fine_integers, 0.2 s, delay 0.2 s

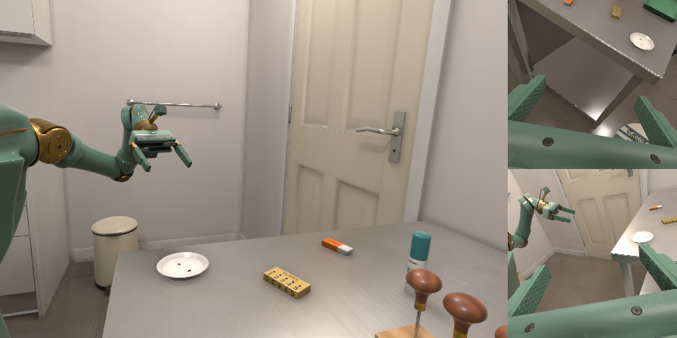R 429 -210 207, 31 93 -18, 94 -33 -5, 110. L 490 323 118, 77 -38 -52, -43 -90 2, 110. Camera 941 -360 269, -30 94 -19, 95 31 4
42917,-21019,20734,-16175,-10983,-12968,11000,48976,32326,11766,24931,-5543,13967,11000

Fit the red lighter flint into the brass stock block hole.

42676,-21064,20768,-16139,-11038,-13038,11000,48992,32233,11554,24946,-5560,13944,11000
